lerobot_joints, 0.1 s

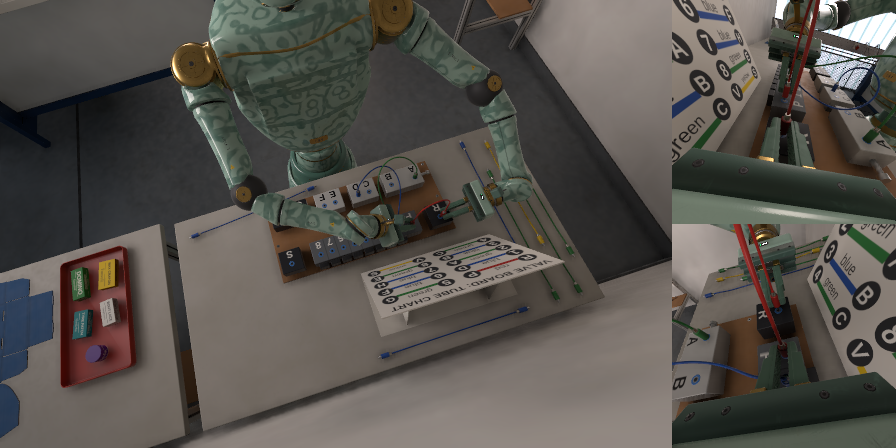R joints 68 2 -83 63 -92 46 -60, 494 181 898, -1 80 -60, 100 0 -2, 12. L joints 60 48 -82 46 -50 103 -152, 492 297 890, 0 -97 -25, -100 0 1, 12. Torso joints 343. Base. Camera 745 -57 1801, -33 3 -94, 29 96 -7
{"right_j1.pos": 67.8, "right_j2.pos": 1.8, "right_j3.pos": -82.8, "right_j4.pos": 63.0, "right_j5.pos": -92.1, "right_j6.pos": 45.6, "right_j7.pos": -60.5, "right_grip.pos": 11, "left_j1.pos": 60.4, "left_j2.pos": 48.5, "left_j3.pos": -81.9, "left_j4.pos": 46.1, "left_j5.pos": -50.3, "left_j6.pos": 103.1, "left_j7.pos": -152.1, "left_grip.pos": 11, "t1.pos": 342.6, "forward.pos": 0.0, "left.pos": 0.0, "turn_left.pos": 0.0}

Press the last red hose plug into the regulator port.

{"right_j1.pos": 67.3, "right_j2.pos": 1.6, "right_j3.pos": -82.7, "right_j4.pos": 61.9, "right_j5.pos": -91.6, "right_j6.pos": 45.7, "right_j7.pos": -62.1, "right_grip.pos": 0, "left_j1.pos": 60.4, "left_j2.pos": 48.0, "left_j3.pos": -82.2, "left_j4.pos": 45.3, "left_j5.pos": -50.8, "left_j6.pos": 102.8, "left_j7.pos": -152.2, "left_grip.pos": 0, "t1.pos": 342.2, "forward.pos": 0.0, "left.pos": 0.0, "turn_left.pos": 0.0}
